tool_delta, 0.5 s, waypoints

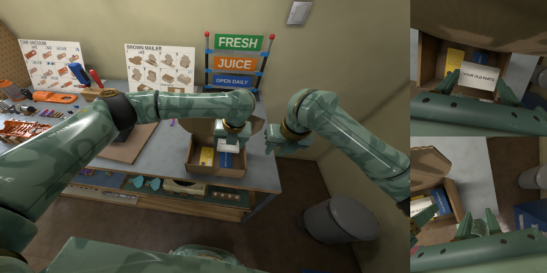R 235 404 272, 2 99 13, 99 0 -14, 30. L 88 432 324, 2 99 16, 99 0 -12, 82. Base. Head 8 50. Camera 1336, 0 77 64, 100 0 0

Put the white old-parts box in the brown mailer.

R500500500 L488499573500500499490 B500500500
